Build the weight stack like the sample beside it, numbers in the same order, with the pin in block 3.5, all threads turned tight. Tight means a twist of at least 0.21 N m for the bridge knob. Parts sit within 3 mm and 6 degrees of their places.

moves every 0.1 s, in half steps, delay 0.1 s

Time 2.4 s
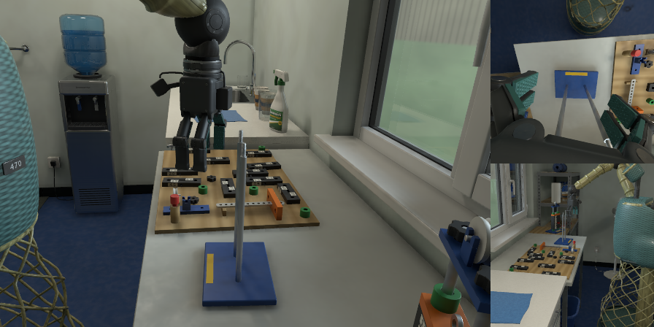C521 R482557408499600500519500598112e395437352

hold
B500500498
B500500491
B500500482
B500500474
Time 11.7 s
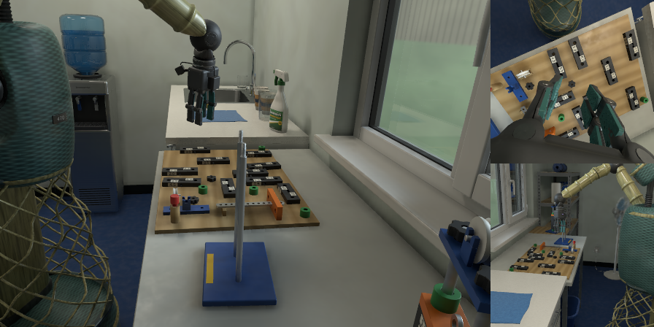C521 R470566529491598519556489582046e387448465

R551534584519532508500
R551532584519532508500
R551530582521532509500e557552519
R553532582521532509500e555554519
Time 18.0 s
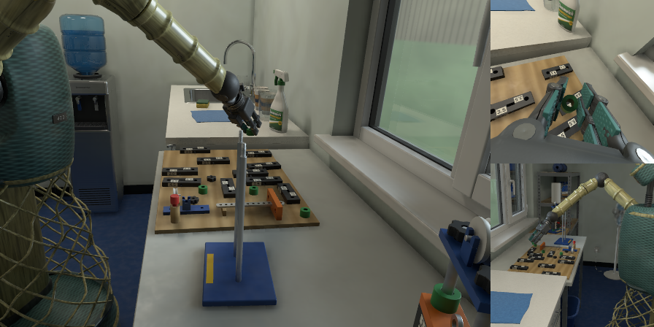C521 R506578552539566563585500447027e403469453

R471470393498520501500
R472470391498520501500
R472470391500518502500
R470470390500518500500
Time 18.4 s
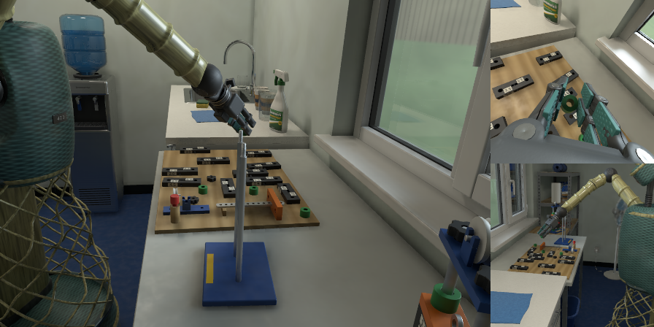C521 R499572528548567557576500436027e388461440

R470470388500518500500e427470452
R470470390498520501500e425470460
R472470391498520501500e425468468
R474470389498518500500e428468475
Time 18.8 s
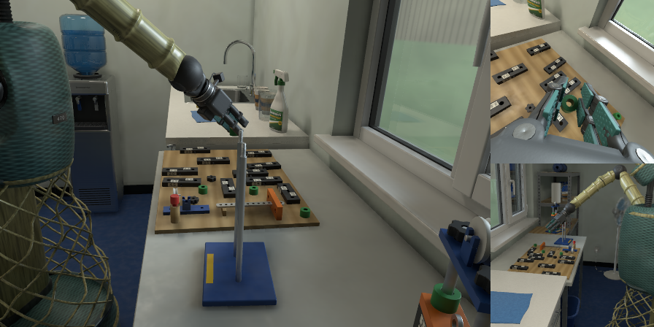C521 R493565504556567550567500425027e372455430

R477470388500518500500e431470478
R479470388500520502500e432472482
R481468387500520502500e435474487
R483470387498520501500e440476492
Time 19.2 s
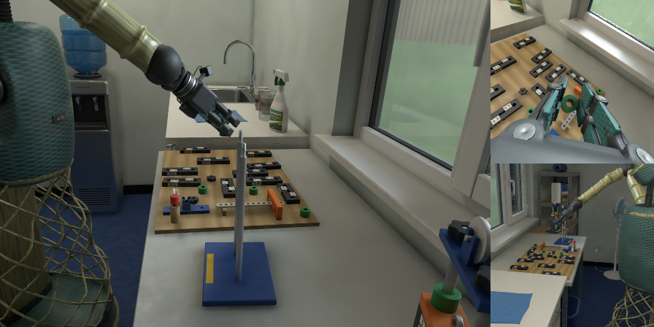C521 R488559480562567542556500417027e357450424

R487470388498520500500e445476498
R489470387498520500500e451478501
R490468385498520500500e456480502
R492468385498520501500e462482504
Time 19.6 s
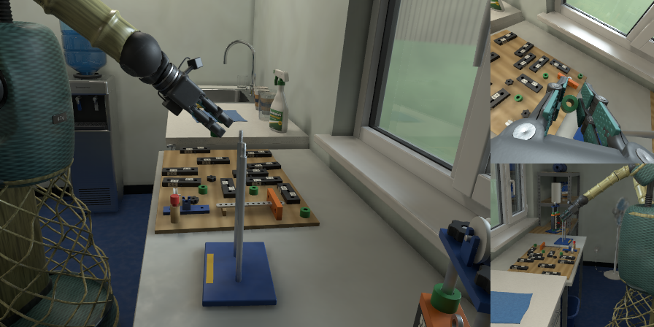C521 R485552456567567532543500410027e345446422

R494470386500518502500e470484507
R497470387500520500500e475486509
R500468385498520500500e480488508
R500468385498520500500
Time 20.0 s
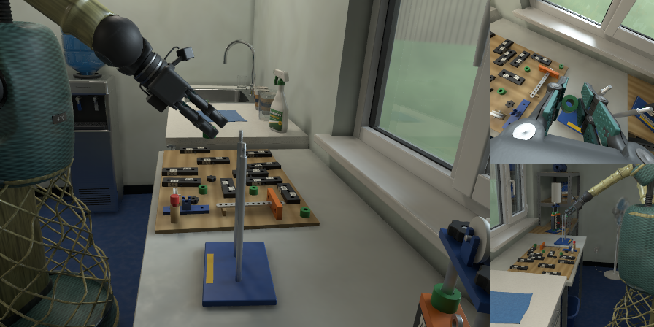C521 R483546431571567523530501405027e339444422

R499470387498520500500
R501470387498520500500
R504470392500518500500
R504472402500516500500
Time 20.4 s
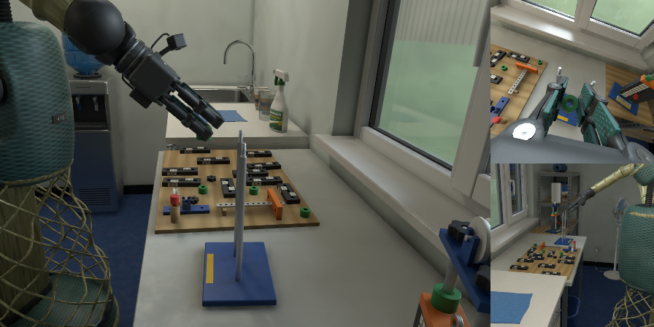C521 R483539406574567512516500401027e338443423

R503478425498514501500
R503486449498510501500
R503492476
hold
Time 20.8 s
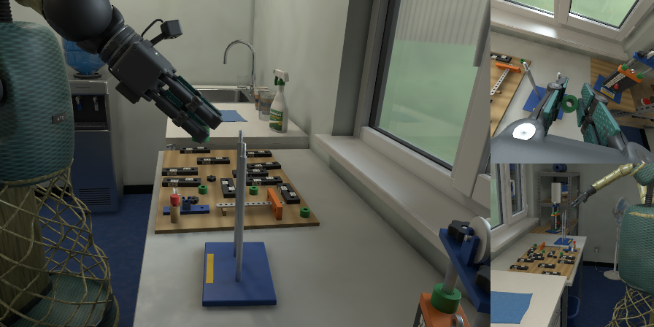C521 R484536392574567506508500400027e341442425

R500498500
hold
hold
hold
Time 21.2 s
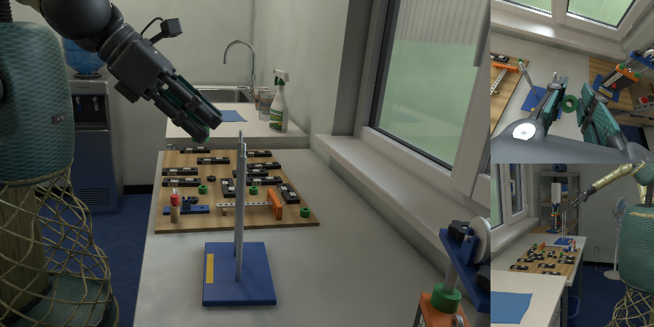C521 R484535391574567506508500400027e341442425

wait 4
R501500502
hold
hold
hold
R517500514
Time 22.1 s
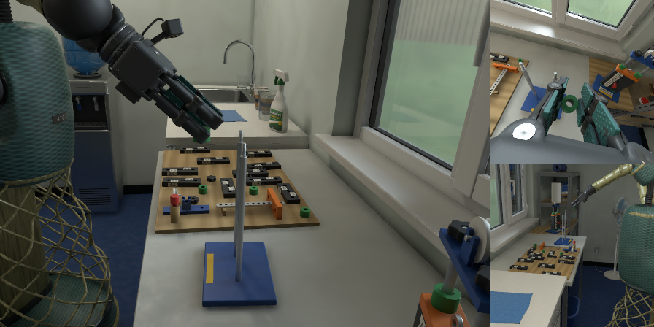C521 R485536391574567506508500400027e341442425

R536500529
R556502542500502500500
R564504550500502498500e551508520
R559506546e546510515
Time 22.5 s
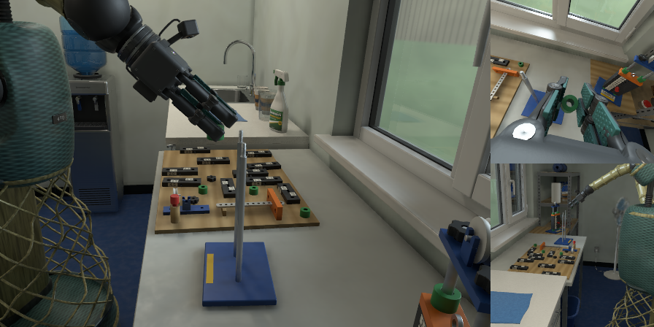C521 R493536398574567506507500400027e350443430

R544508533e539510511
R525518518e523510499
R510528509e511514486
R503532503e505516479
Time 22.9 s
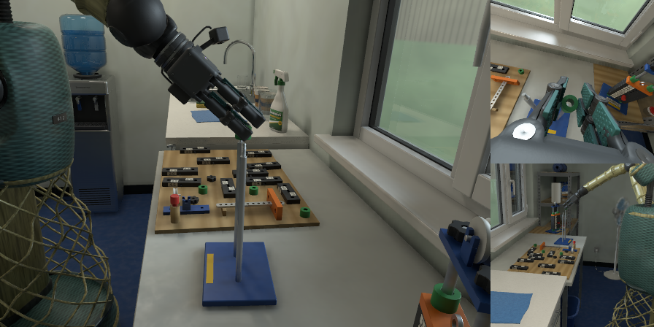C521 R502539404574567505507500400027e356445430

R500530502
R500518502
hold
R498498501
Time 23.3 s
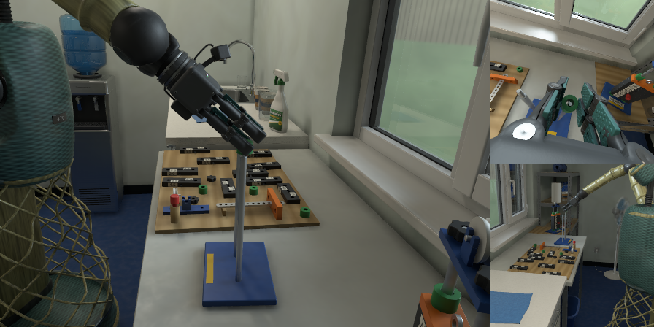C521 R502545404574567505507500400027e357447428

hold
hold
hold
hold
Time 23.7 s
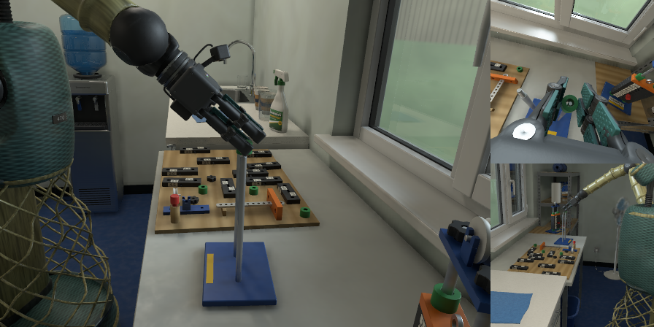C521 R502545404574567505507500400027e357447428

hold
hold
R500502500
R500504498500500502500
R500506500
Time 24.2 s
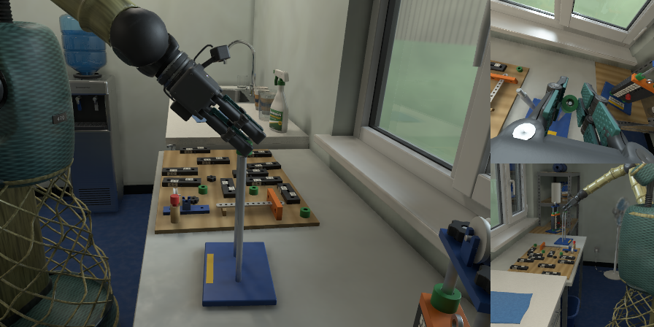C521 R502545404574567505507500400027e357447428

R500510502
R500516502
R500522500
R500534500
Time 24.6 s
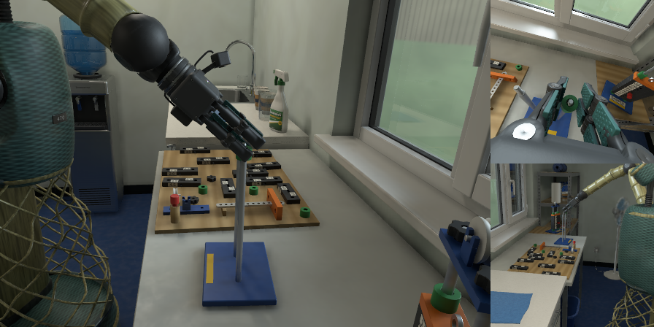C521 R502548404574567505507500400027e358449427

R500550500
R502574500
R500594500
R500606500
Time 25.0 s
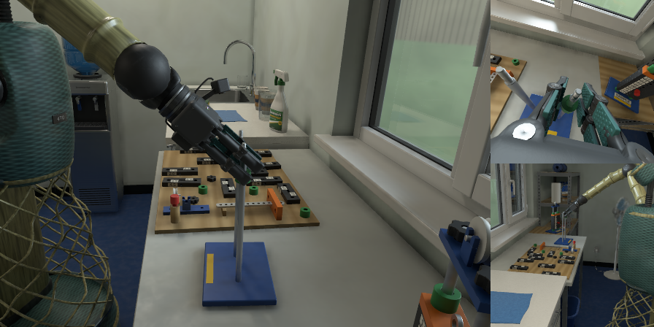C521 R502563404574567505507500400027e361457418

R500608500
R500608500
R500608500
R500608500
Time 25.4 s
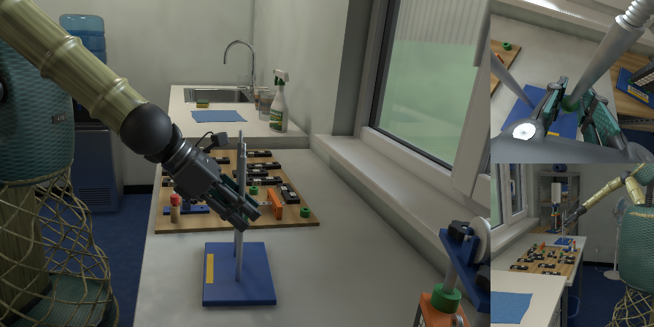C521 R502587404574567505507500400027e365473405

R500602500
R500590500
R500574500
R500554500
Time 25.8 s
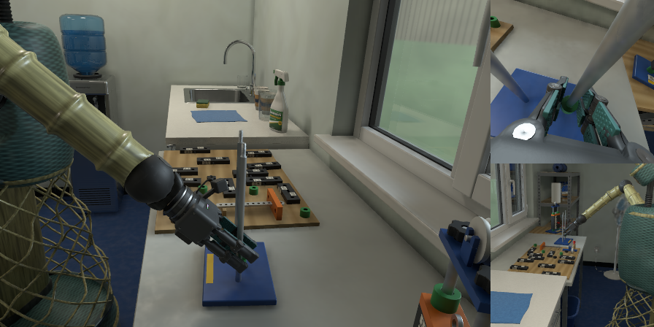C521 R502607404574567505507500400027e368490395

R500538500
R498518500
R500504500
hold
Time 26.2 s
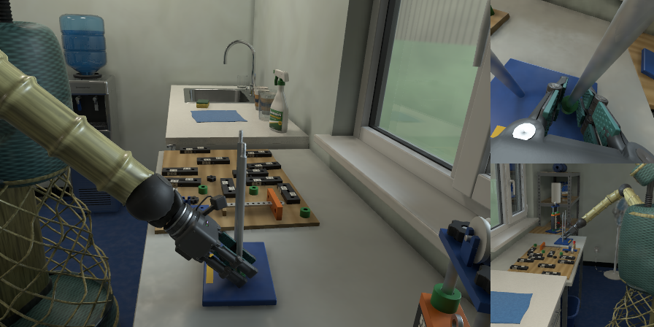C521 R502612404574567505507500400027e368495393

hold
R500500500500500500515
hold
hold
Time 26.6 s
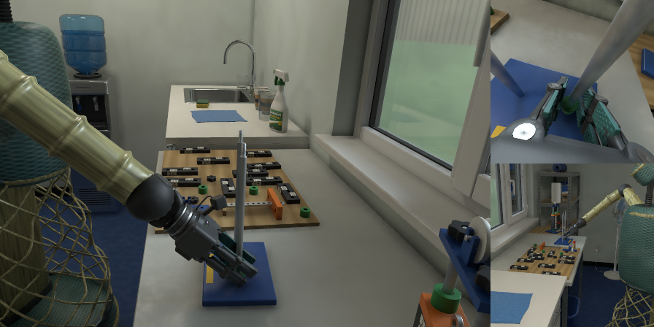C521 R502612404574567505507500400039e368495393

R500500502
R489496502
R469488501
R446476502500498500500
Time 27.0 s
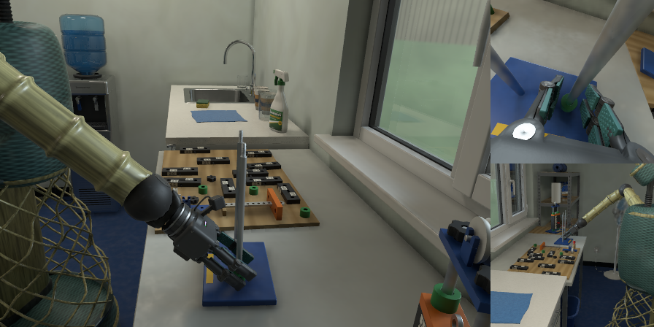C521 R499611404574567505507500400042e365494392

R430466509500496498500
R434466526503492497504
R454470547507484496500
R473474572510478494500
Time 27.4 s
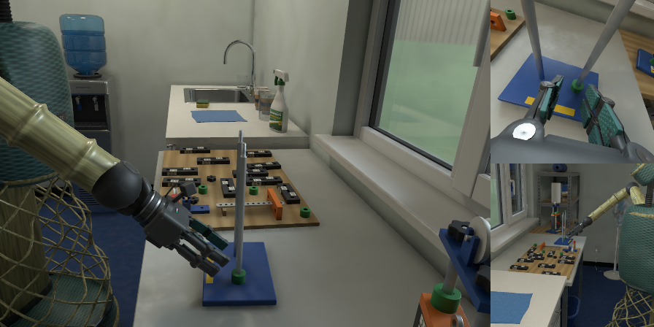C521 R486604409575565512514502401046e350491386

R481474590512478491500
R482470603511480488500
R483470607505484487500e475538476
R485472607502494484500e483542478
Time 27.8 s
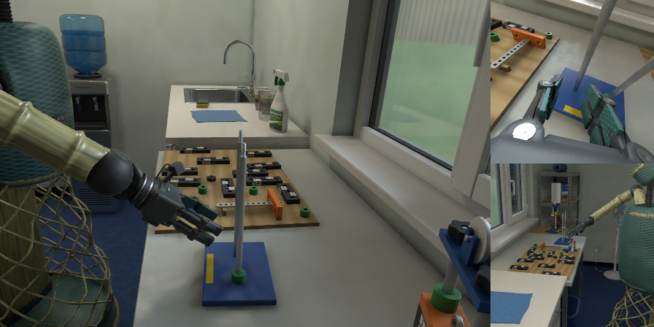C521 R482599429577558526528507404046e343498381

R488474606498502481500e492546480
R486474606496510483500e509540488
R486476606491518484500e533528499
R485484607491520488500e561506518
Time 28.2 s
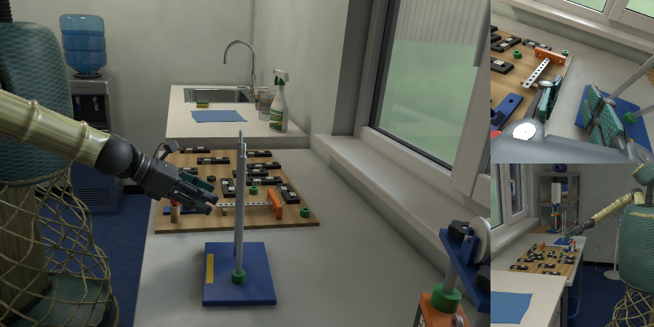C521 R479593452586548518521500402046e346505379

R485490609494516492500e578482534
R485498609496514501500e591470550
R483504607496512507500e597462561
R483510609499508514500e596456572
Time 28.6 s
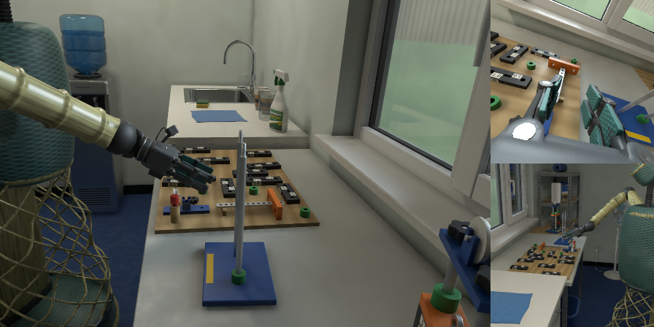C521 R475593475587549506510496401046e365499389

R483512609500504518500e591452578
R482516605501504521500e585452583
R481516598503502521500e574456581
R485516583504500519500
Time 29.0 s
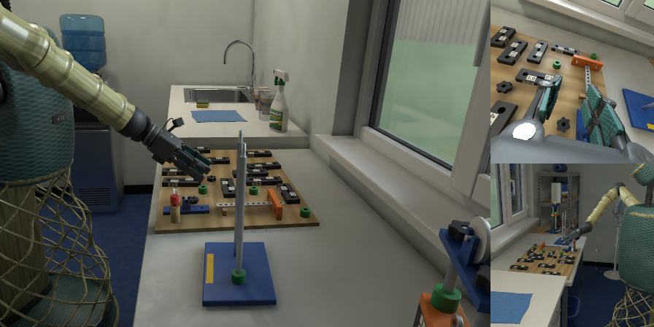C521 R471596497579561504507498400046e383490407

R489512563505500515500
R493508537502500511500
R496502516
hold
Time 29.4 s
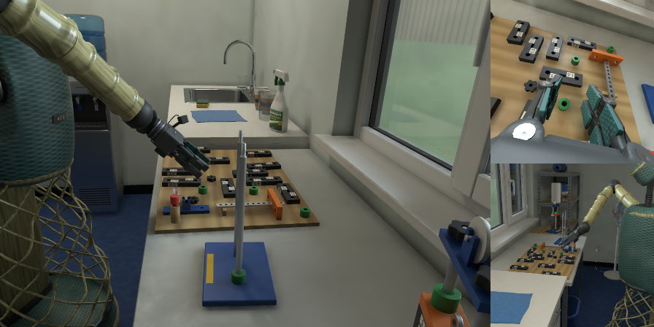C521 R469598506574567505507499400046e389486415

hold
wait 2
R500500500
hold
hold
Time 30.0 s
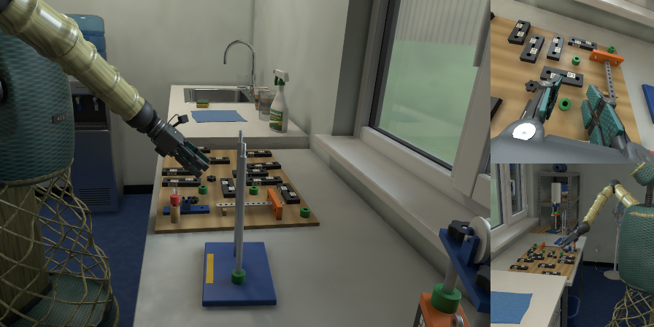C521 R469598506574567505507499400046e389486415

hold
hold
R506520501
R512542501
R515552499
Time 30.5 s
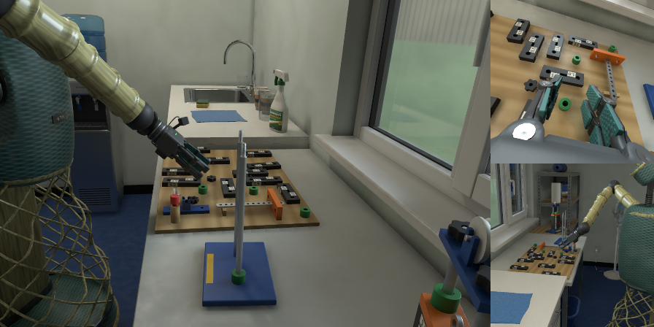C521 R470602506574567505507499400046e392490415

R512550501
R508542502
R508534502
R506520499
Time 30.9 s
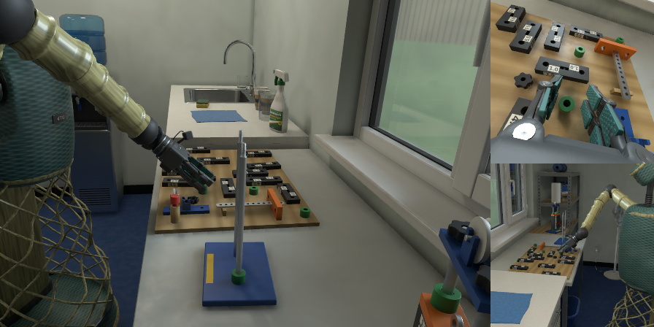C521 R473611506574567505507499400046e397498415

hold
hold
R498498501502500500470
hold
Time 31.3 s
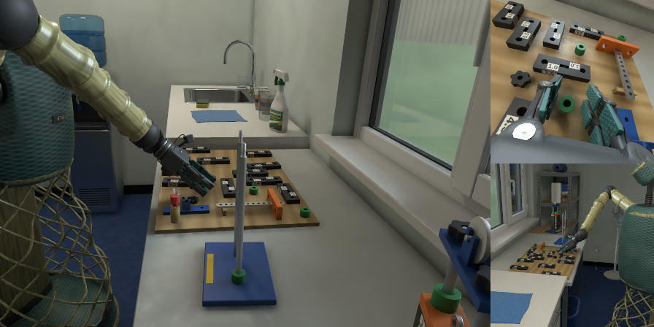C521 R473612506574567505507500400045e397499415

hold
hold
hold
hold
R500478500
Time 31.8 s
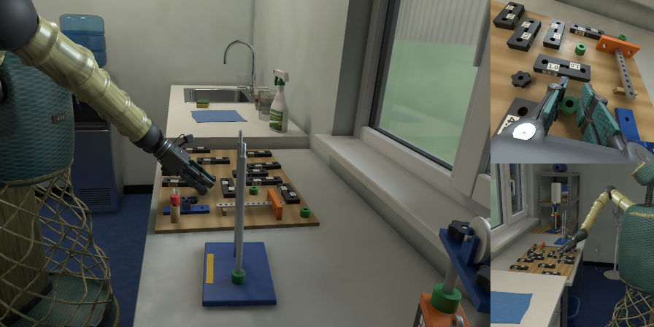C521 R473612506574567506507500400026e397499414

R500452500e480452508
R499426494497500503500e463426510
R502408482495500505500e448410511
R505408462492502508500
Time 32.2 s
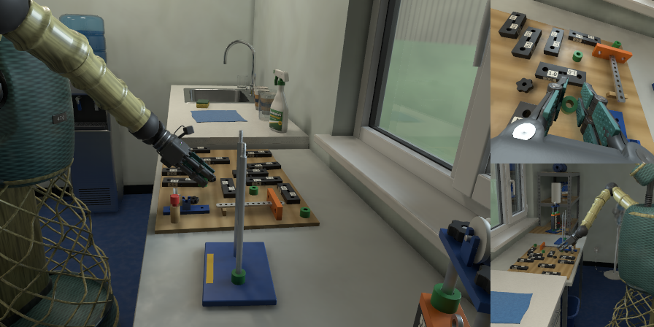C521 R473601505573568505507499400026e389485416

R505416442487504513500
R508422430482504516500
R509424426479502520500
R508424430473502518500
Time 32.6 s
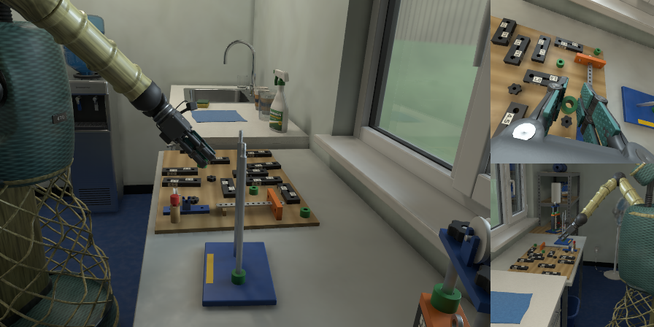C521 R474583492567574496506490401026e374463422

R506426440469502518500
R505434454468500515500
R504444464471500512500
R505450454480500506500
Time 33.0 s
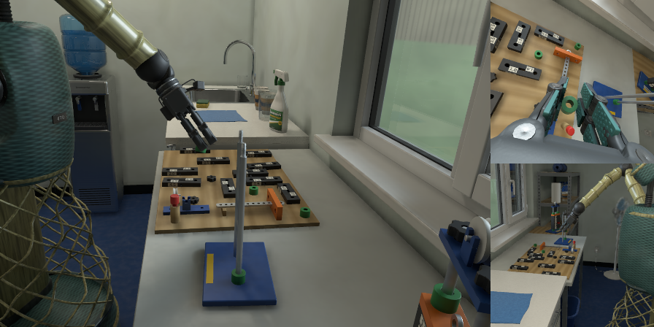C521 R476568480558579480509470405026e366447435

R509450436489498502500
R509454416501498496500
R512458404510498490500
R513464400520498486500
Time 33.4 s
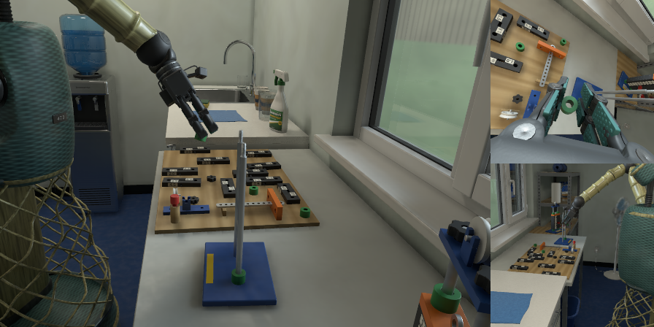C521 R477558465559578477510466407026e355448425

R513468398524498485500
R513470398526500485500
R511472398526500484500
R512474404526500484500
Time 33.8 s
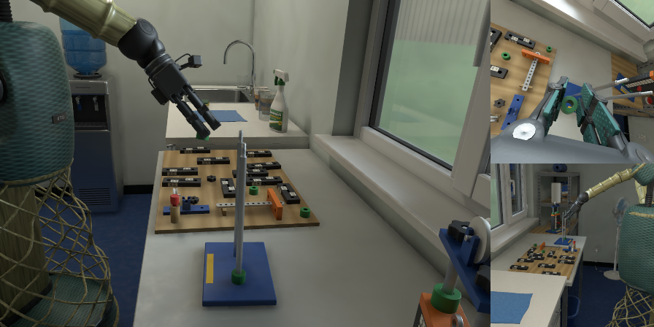C521 R481551444567574492508482402026e339461403

R510476412524498485500
R510480430519500488500
R507486452514500493500
R503492480
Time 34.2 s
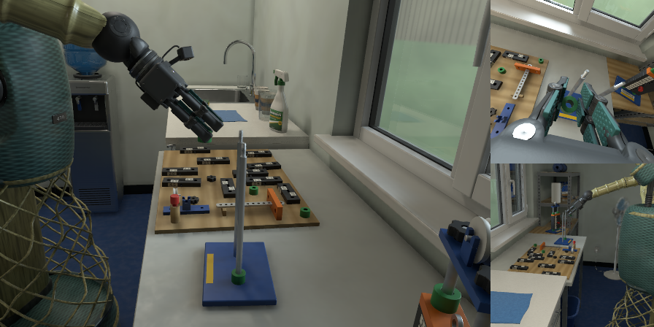C521 R483546426573568504507498400026e329474390

R501496496500500498500
hold
hold
hold
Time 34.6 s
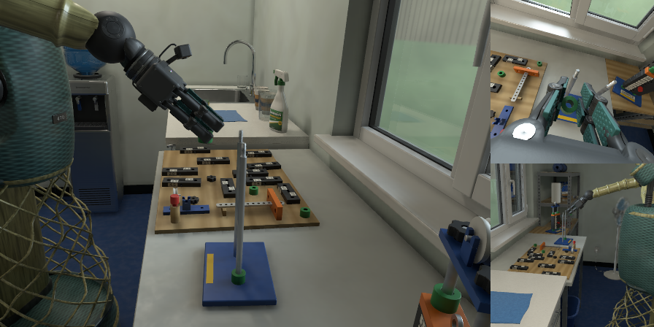C521 R483546424574567505507500400026e329474389

hold
hold
R509478504
R521458505502500500500
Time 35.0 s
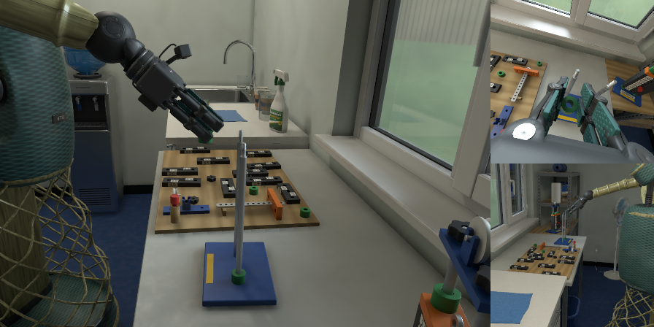C521 R483545424574567505507500400026e329474390

R542452504
R561460502
R567478501
R559498503
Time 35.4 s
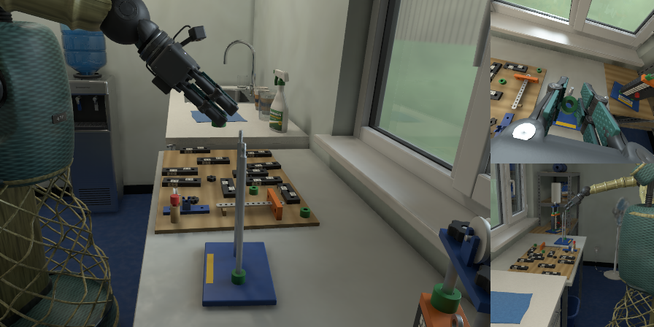C521 R494536425574567506508501400026e338473393

R536516502
R514528501
R502532499
R500530500
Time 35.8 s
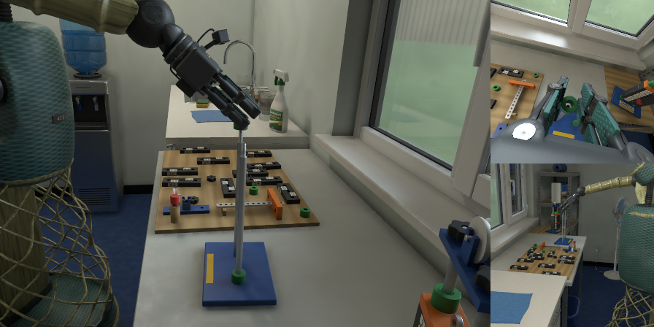C521 R500540425574567506507501400026e344474394

R501518504
R501506504
R498498501
hold
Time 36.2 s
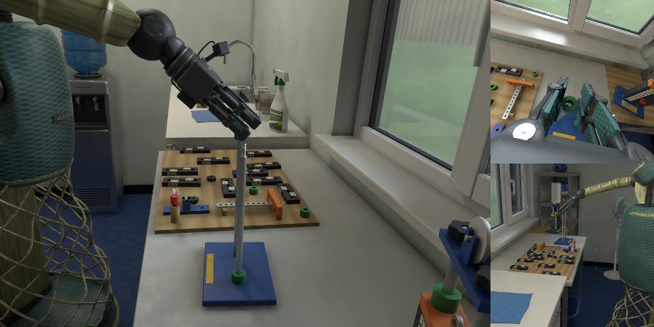C521 R501544425574567506507500400026e345474394

hold
hold
hold
hold
hold
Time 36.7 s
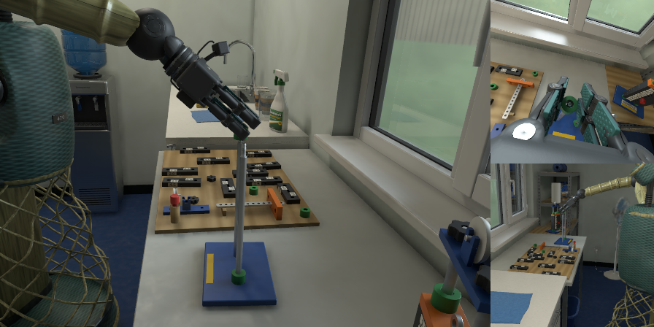C521 R500544425574567506507500400026e344474394

R501500502
R501502502
R500506502
R500510502
R500516500
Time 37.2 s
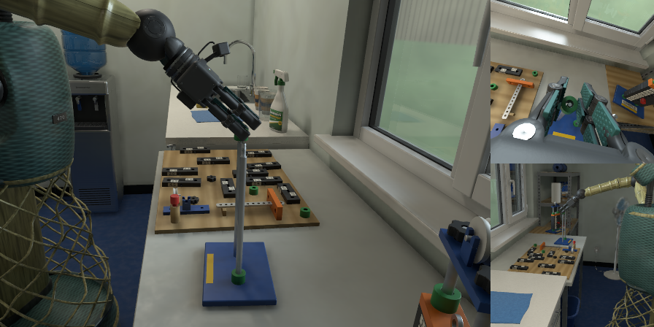C521 R500545425574567506507501400026e345474394

R500524500
R500536502
R500550502
R502572500498500500500
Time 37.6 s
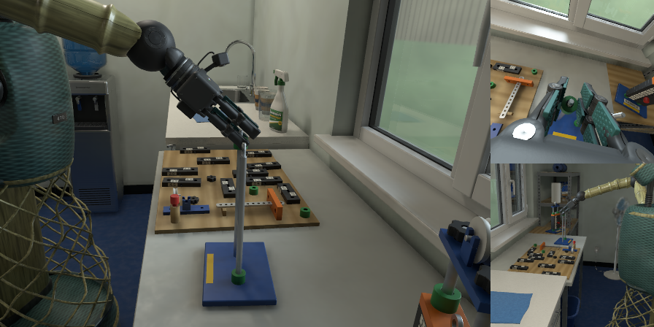C521 R500551425574567506507500400026e347475394

R502592500
R500604502
R500610502
R500608500
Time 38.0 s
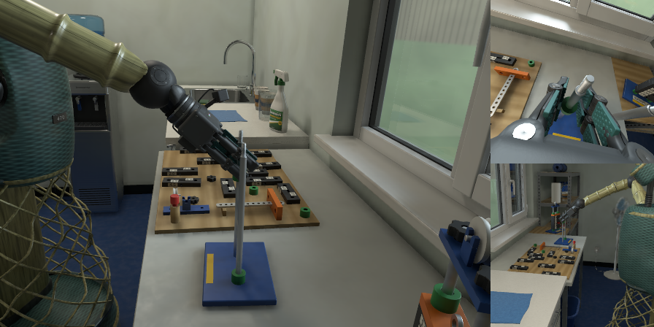C521 R501571425574567505507500400025e355479395

R500608500
R500606500
R498606500
R500590500
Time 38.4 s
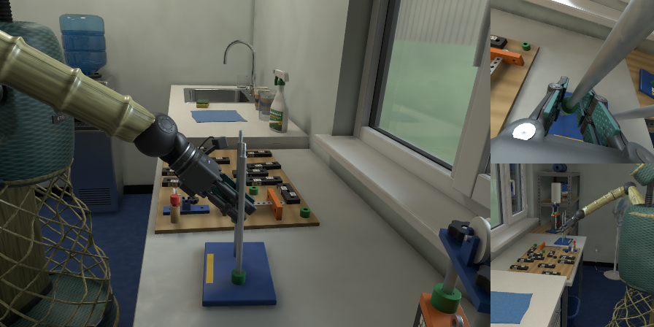C521 R501595425574567505507500400025e360498387

R500572500
R498554501
R500538502
R500518500
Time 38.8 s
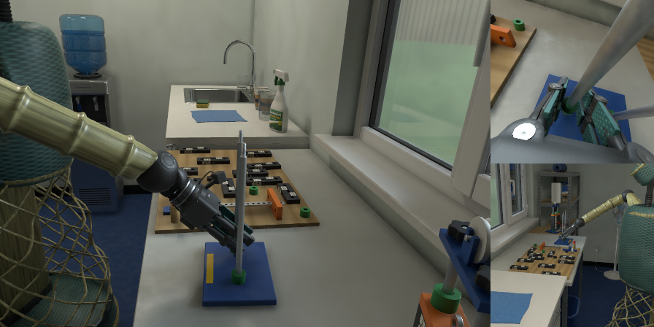C521 R501610425574567505507500400025e362510383

hold
hold
R500498502500500500517
hold
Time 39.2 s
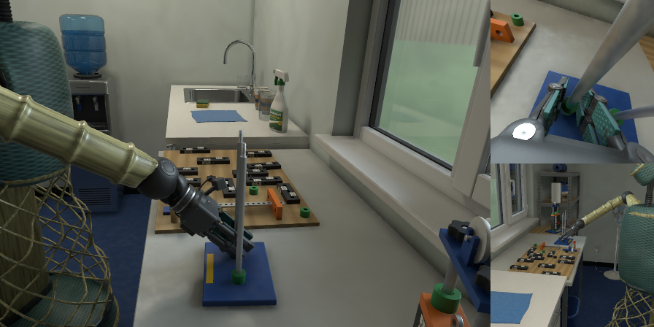C521 R501611425574567505507500400025e362511383

hold
hold
R487494501
R467486499
